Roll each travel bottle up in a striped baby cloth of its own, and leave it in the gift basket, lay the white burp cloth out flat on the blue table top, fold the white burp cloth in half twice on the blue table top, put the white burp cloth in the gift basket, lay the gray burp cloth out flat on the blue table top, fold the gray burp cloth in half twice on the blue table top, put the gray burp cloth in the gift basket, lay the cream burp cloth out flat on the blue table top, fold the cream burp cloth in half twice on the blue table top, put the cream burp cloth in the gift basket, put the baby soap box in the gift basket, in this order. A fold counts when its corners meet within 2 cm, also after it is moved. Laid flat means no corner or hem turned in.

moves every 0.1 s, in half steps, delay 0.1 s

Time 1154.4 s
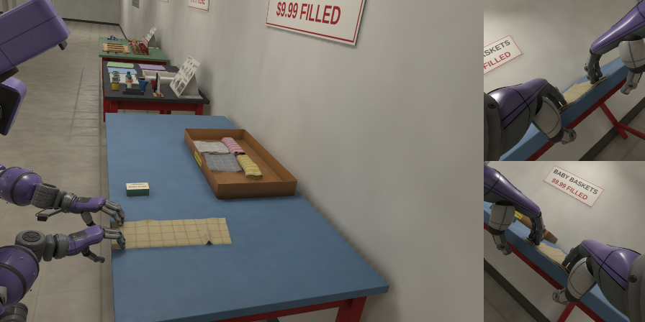C521 R429669481552576539560435546054t515513624i521582625m504582626r487581622e394639375 L420669510565576503424565497054t515487624i521418625m504418625r488419622e301641536

R496504499505500493500i500498500 L494506498501500492500i500502500m501502500
R494504500508500490500m500498500 L492506497500498489500
R494504500509500488500t501502500i500499500m499500500r501497500 L493506495500500487500t500499501i501500500m500501500r500502500
R492506497509500486500t501508500i500496500m500499500r501496500 L491506495500500483500i500502500m500502500r500501500
R492506497509500486500t500502500i500499500r500498500 L491506495500500483500t500498500i500501500m500501500r500503500
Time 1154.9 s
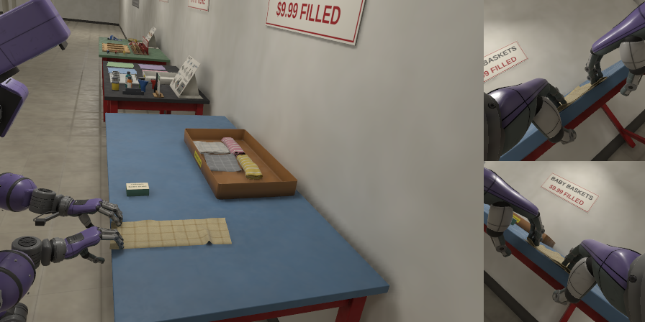C521 R428670481558568544554427542051t515516624i521581625m504582625r488579622e391641375 L419670510574568503432574497053t515487625i521419626m504419625r488420622e294644515

R492504497511500487500t500506500i500495500m500497500r500497500 L489508494501500485500t501493499i500504499m500502499r500504500
R492504497511500487500t500497500i500498500m500498500r500502500 L491510497502500484500t500499500i500501500m500501500r500502500
R494506500511500487500t500497500i500498500 L491510497500500483500t500494500i500505500m500503500r500504500
R494506500509500486500i500498500m500499500r500502500 L491506497500500483500t500502500i500503500r500498500
R499500502500500500500i500497500 L500500500500500500500
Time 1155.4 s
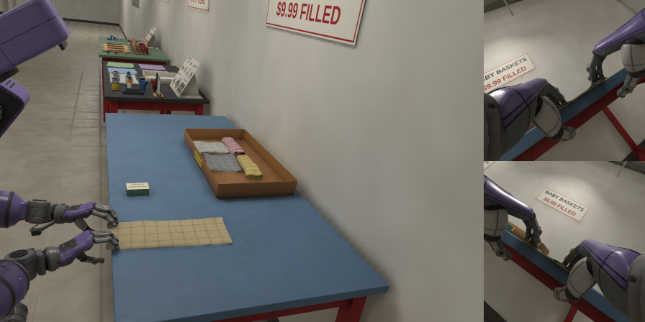C521 R427670481564560548548420536049t515516624i521580625m504580625r488579622e388642375 L417671509580560504440580499048t515481624i521419626m504419625r488424622e297644486

Rm500498500 Li500504500m500504500
Ri500497500m500499500 Lm499505500
Li500504500
hold
Li500502499m500503499r500501500
Rm500499500 L501500498497498503500i500503499
L501496498495498507500m501503499e483500536
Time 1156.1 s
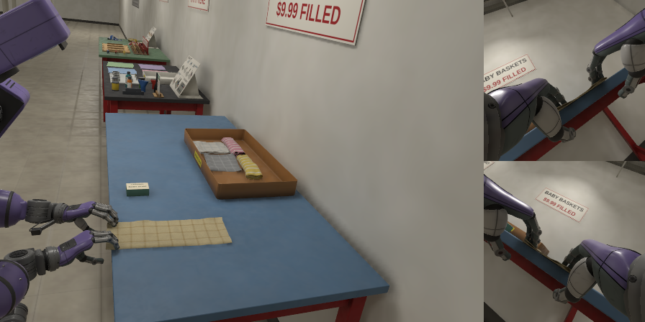C521 R427670481564560549547420536049t515515624i521579626m504579625r488579622e388642375 L417670509580560504440580499049t515484624i521420625m503420626r488421622e297644486

L500494500497498509500i500503500
L500492500498500510500m501503499e475500587
L500490500498500510500m500503500r500499500e480498620
Rm500498500 L500490500498500510500e491492641
Ri500497499 L500492500500500511500i500499500m500499500e505486634
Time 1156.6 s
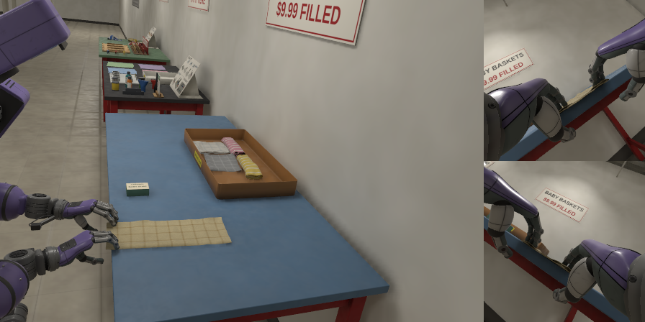C521 R427670481564560549547420536049t515515624i521579626m504579625r488579622e388642375 L417668509574567503433574496046t515484624i521423625m504424625r488421622e292643512

L497494501500500511500m500498500e515484616
L497496501500500513500
Ri500497500 L498498499500500513500
L500496500500500513500
L500498500500502513500
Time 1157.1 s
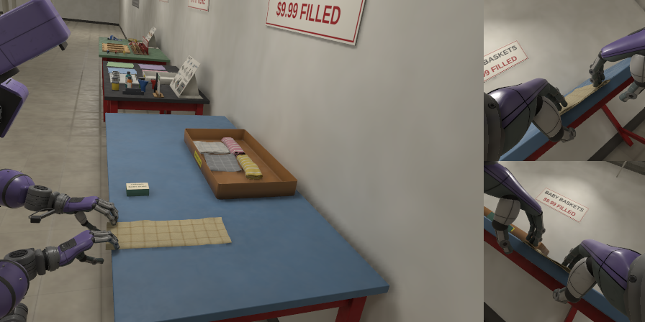C521 R427670481564560549547420536048t515515624i521578625m504579625r488579622e388642375 L416668509567574503426567496047t515485624i521422625m504422625r488421622e297640534

L500498500
hold
hold
hold
Ri500498500 Le505496510
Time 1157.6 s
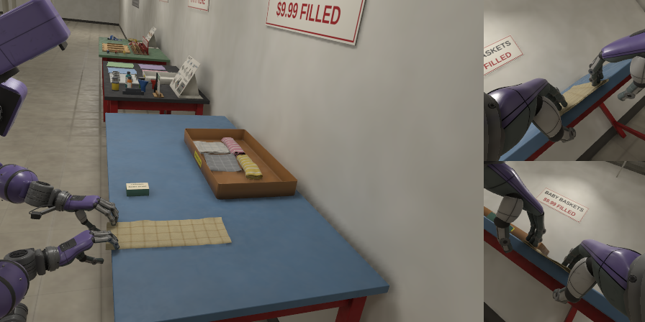C521 R427670481564560549547420536048t515515624i521578625m504579625r488579622e388642375 L416667509564577502423564496047t515485624i521422625m504422625r488421622e298639538

Le519488535
Rm500499500 Le531482556
Ri500498501 Le541478564
L500500500e545476563
Le546474559
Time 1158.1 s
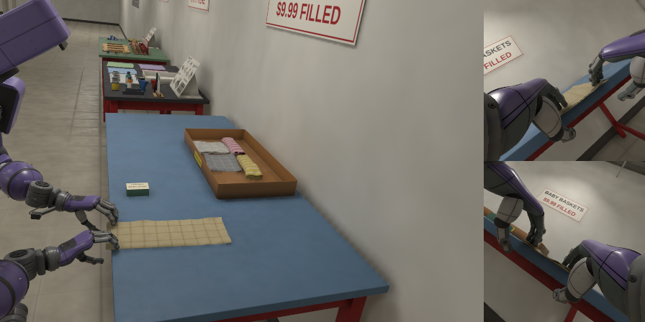C521 R427670481564560549547420536049t515515624i521579626m504579625r488579622e388642375 L416667509564577502423564496047t515485624i521422625m504422625r488421622e306634551

Le547474551
Le549474547
Ri500498499 Le542478537
hold
L500500500
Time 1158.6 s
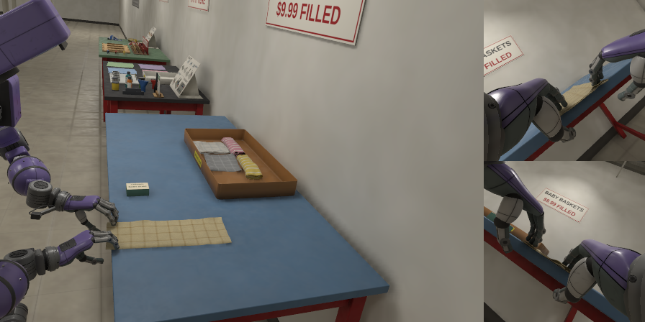C521 R427670481564560549547420536049t515515624i521579626m504579625r488579622e388642375 L416667509564577502423564496047t515485624i521422625m504422625r488421622e316629561

hold
hold
L500502500499500497500
L500504500500500494500
L502506501501500492500
L502506501501500492500
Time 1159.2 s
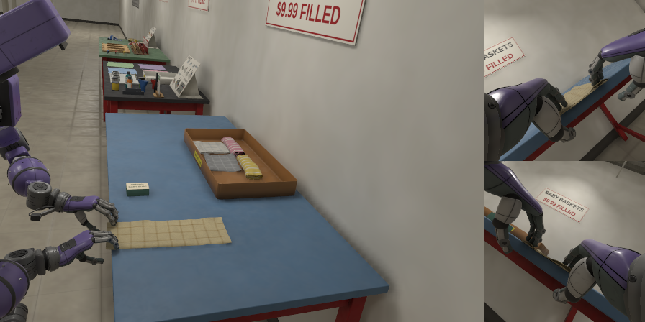C521 R427670481564560549547420536049t515515624i521579625m504579625r488579622e388642375 L416668509567574502426567497047t515485624i521422625m504422625r488421622e316629560

L502506501501500492500
L500506500501500492500
Rm500499499 L502506501501500492500
Ri500497499 L503504499501500492500
hold
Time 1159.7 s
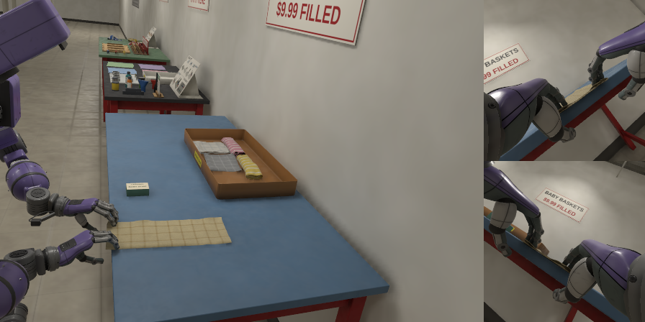C521 R427670481564560549547420536049t515515624i521579625m504579625r488579622e388642375 L417669509572569503431572497047t515485624i521422625m504422625r488421622e315631558

Ri500497500 L500502500
Li500499501m500499501
hold
Rt500501500i500498500m500500501r500498500
Rm500499501r500499500 L500502500m499501500
L500504500
Li500501500
Li500501499
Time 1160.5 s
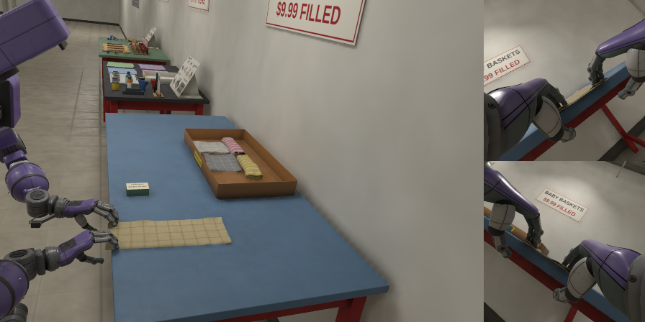C521 R427670481564560549547420536048t515516624i521578625m504579626r488578622e388642375 L417669509573568503432573497048t515484624i521421625m503421626r488421622e315631558

hold
Li500502499
Lm500502500
Lm501502499
Rm500498499
R500504500500500500500 L498504499499500497500i499502500m500502499
R500504500501500498500 L496504499500500494500m500503500
R498502499503500497500 L496506499500500489500i500502501
R496502499504498495500 L496506499500500487500
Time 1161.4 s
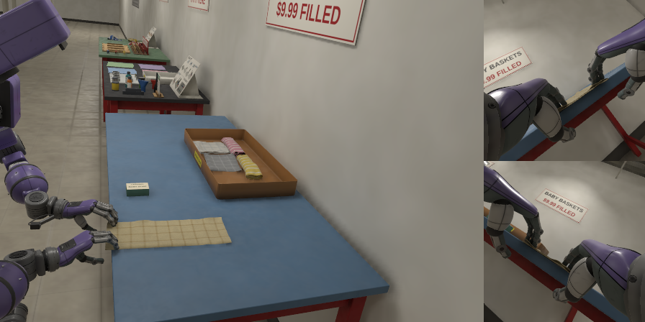C521 R427670481565558549546419535048t515516624i521579625m504578625r488578622e388642375 L416670509576565503435576497048t515484624i520421625m504421625r488421622e314632557

R496504499504498495500 L494506498500500487500
R496504499504500495500 L495504496500500487500
R496504499504500495500 L495504496500500487500
R496502499503500497500m500499500 L494506498500500487500
R498502499503500497500 L496504499500500489500i500502499
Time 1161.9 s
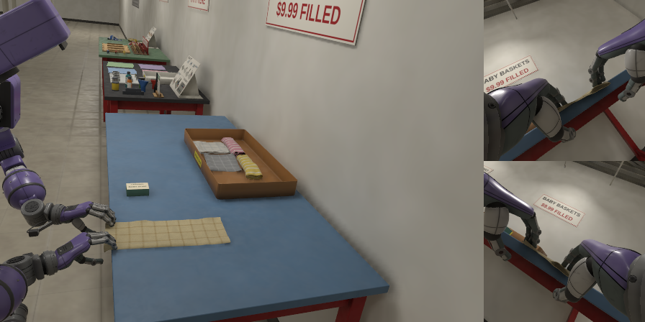C521 R426670481567553552542415532048t515516624i521578625m504578625r488578622e388642376 L415670508584554503446584498048t515484624i521422626m504422625r488421622e314634555

R498502499 L497504497501500492500
R498502499501500498500 L499502497499500496500
L500502500
R500502500 Lm500502499
Ri499497501m500498501
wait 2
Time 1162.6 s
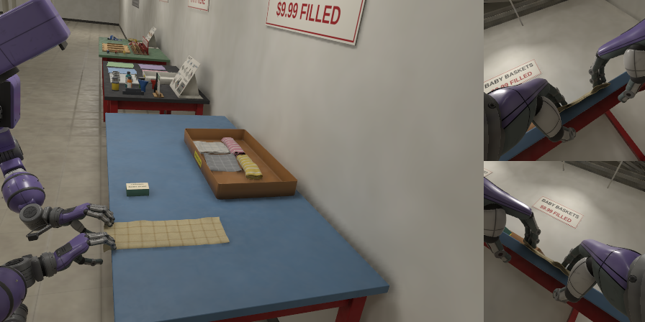C521 R425670481568551552541414531048t515516624i520578626m504578626r488578622e387642376 L415670508585552503448586497047t515484624i521422625m504422625r488421622e314635554

R504500501t500502500i500496499m500496499r500498500 L502498501t500497500i500503500m500503500r500503500
R504498501t500504500i501494499m500497499r500493500 L502496501i500502500m500501500r500506500
R505496504t500502500m500497499r500498500 L504494501t500491499i500504500m500502500
R503496503t500504500i500494500m500495500r500495500 L504494499t500497500i500504500m500504500
R503494503t500504500i500494500m500495500 L504494499t500497500i500504500r500504500
R504494501t500504500i500494500m500495500r500494500 L504494499t500498500i500504500m500504500r500506500
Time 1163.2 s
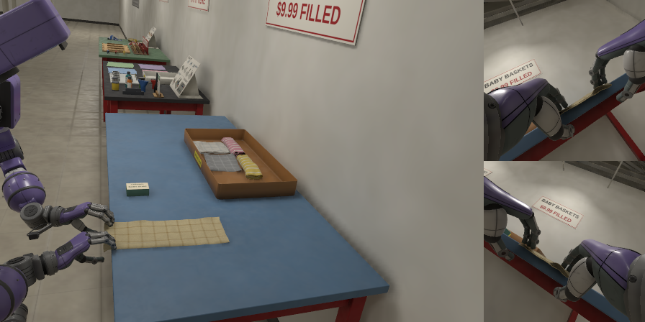C521 R426669481568552552541414531039t515520624i521574626m504574625r488573622e388642376 L416669508585552503448585497037t515478624i521427625m504426625r488427622e314634555

R504494501t500504500i500494500m500495500 L504494501t500497500i500504500m500504500
R503494503t500504500i500493500m500495500r500494500 L504494501t500495500i500504500m500504500r500506500
R501494503t500504500i500494499m500495500 L503494499t500497500i500504500m500504500
R501494503t500504500i500494499m500495500r500495500 L503494499t500498500i500504500m500504500r500504500
R504494501t500504500m500495500 L503492499t500498500i500504500m500504500
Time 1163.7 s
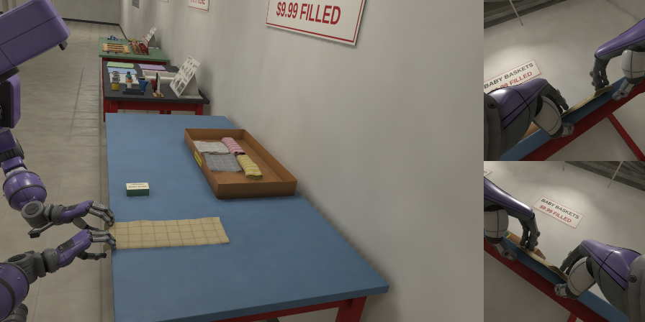C521 R427668482568552552541414532025t515526624i521566626m504566625r488565622e388642376 L417668508585552503448585497026t515474624i521433625m504432625r488435622e314634555

R505492504t500504500i500495500m500495500r500497500 L504492499t500497500i500504500m500504500r500503500
R505492504t500505500 L506492500i500504500m500504500
R504490506t499505500i500495500m500495500r500496500 L507492498t500495500i500504500m500504500r500504500
R503492503t499505500i500497500 L504492499t499497500i500504500m500504500
R500492500t500503499i500498499m500498499r500495500 L500492500t499497500i500504500m500504500
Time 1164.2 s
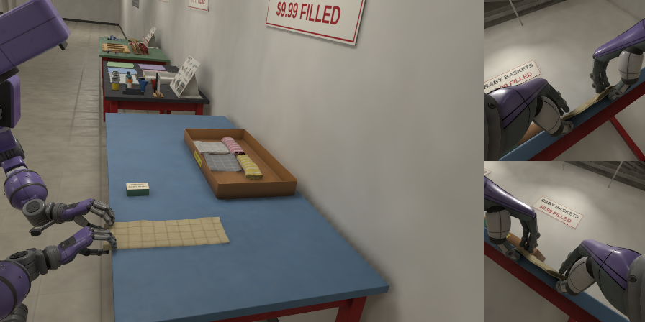C521 R428665483568552552541414532010t515533624i521558626m504558626r488559622e389642376 L418665508585552503448585497014t515469624i521440625m504439625r488441622e315634555

Rt501510497i500494498m500497498r500493500 Lt500497500
Rt502515495i499491497m500495498 Lt500497500i500501500
Rt501514495i499491497 Lt500501500m500499500r500501500
R500500500 L500500500t500496499i500504499m500501500r500506500
Lt500499500i500502500r500502500
